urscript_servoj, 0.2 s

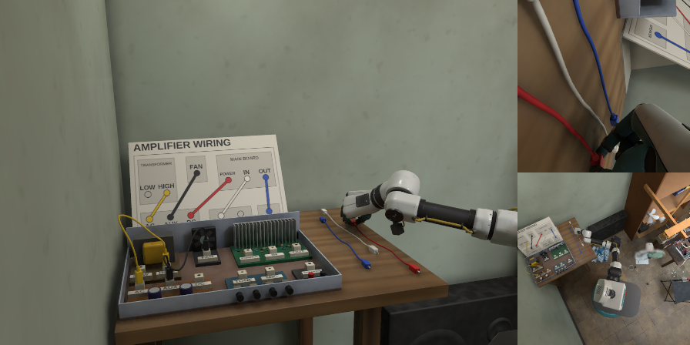R joints 16 60 93 29 -44 -27, 560 -622 13, 30 -70 -65, 92 39 0, 1, tips 15 36 124, 16 59 126, 6 44 72, -10 41 64, -21 39 58. Torso joints 188. Base. Camera 212 558 440, 48 -85 -22, -87 -49 -2
servoj([0.2872, 1.0392, 1.6191, 0.5124, -0.7749, -0.4653])
rq_move(253)
set_thumb([0.015, 0.036, 0.124])
set_index([0.016, 0.059, 0.126])
set_middle([0.006, 0.044, 0.072])
set_ring([-0.010, 0.041, 0.064])
set_little([-0.021, 0.039, 0.058])
set_torso([0.188])
set_base([0.000, 0.000, 0.0000])

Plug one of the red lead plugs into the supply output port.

servoj([0.3088, 1.0681, 1.6418, 0.5426, -0.8165, -0.4635])
rq_move(255)
set_thumb([0.018, 0.059, 0.114])
set_index([0.021, 0.033, 0.114])
set_middle([0.006, 0.044, 0.069])
set_ring([-0.010, 0.041, 0.061])
set_little([-0.020, 0.039, 0.056])
set_base([0.000, 0.000, 0.0002])
